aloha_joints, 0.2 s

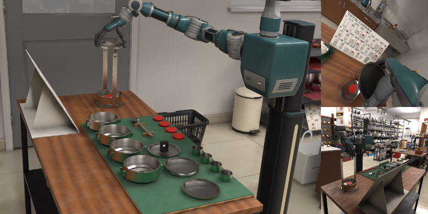R joints 75 90 -55 74 90 -71 -9, 477 -615 293, 3 0 -100, 99 -13 3, 96, tips 16 -17 120, 21 114 118, 4 116 119, -13 114 117, -28 109 98. Torso joints 655. Base. Camera 1129 1318 737, -41 -85 -34, -91 41 5
[1.314, 1.566, -0.957, 1.296, 1.571, -1.244, -0.152, 1.00, 0.016, -0.017, 0.120, 0.021, 0.114, 0.118, 0.004, 0.116, 0.119, -0.013, 0.114, 0.117, -0.028, 0.109, 0.098, 0.655, 0.000, 0.000, 0.000]

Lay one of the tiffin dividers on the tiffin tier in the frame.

[1.288, 1.576, -0.977, 1.302, 1.593, -1.208, -0.152, 1.00, 0.016, -0.002, 0.124, 0.020, 0.104, 0.122, 0.005, 0.112, 0.120, -0.012, 0.112, 0.118, -0.028, 0.110, 0.098, 0.655, 0.000, 0.000, 0.000]
